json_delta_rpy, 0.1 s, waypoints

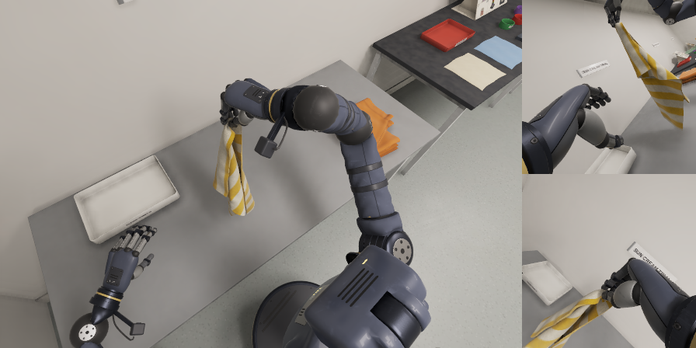R 503 -97 1389, 45 8 -89, 88 14 46, 0, tips 14 39 125, 21 52 126, 1 51 127, -12 47 122, -28 49 109. L 538 203 1101, 36 -69 -63, -29 55 -78, 73, tips 14 -2 124, 21 -90 126, 4 -91 126, -12 -91 122, -28 -91 108. Base. Camera 177 139 1817, 36 -37 -86, -72 -69 0

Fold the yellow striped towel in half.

{"right": {"position": {"x": 0.3, "y": -4.4, "z": 7.0}, "rotation": {"roll": 0.1, "pitch": -0.2, "yaw": -0.4}, "thumb": {"thumb_x": 7.0, "thumb_y": 40.9, "thumb_z": -22.9}, "index": {"index_x": -3.4, "index_y": -25.4, "index_z": -12.7}, "middle": {"middle_x": 4.3, "middle_y": -13.9, "middle_z": -7.8}, "ring": {"ring_x": 0.0, "ring_y": 0.8, "ring_z": 0.0}, "little": {"little_x": 0.1, "little_y": 0.7, "little_z": 0.0}}, "left": {"position": {"x": -4.1, "y": -3.2, "z": 0.3}, "rotation": {"roll": -0.5, "pitch": -0.4, "yaw": -0.5}, "thumb": {"thumb_x": 0.1, "thumb_y": -0.1, "thumb_z": 0.0}, "index": {"index_x": 0.0, "index_y": -0.2, "index_z": 0.0}, "middle": {"middle_x": 0.1, "middle_y": 0.4, "middle_z": 0.0}, "ring": {"ring_x": 0.0, "ring_y": 0.1, "ring_z": -0.7}, "little": {"little_x": 0.0, "little_y": -0.2, "little_z": -0.1}}, "base": {"forward": 0.3, "left": 0.0, "turn_left": 0.0}}
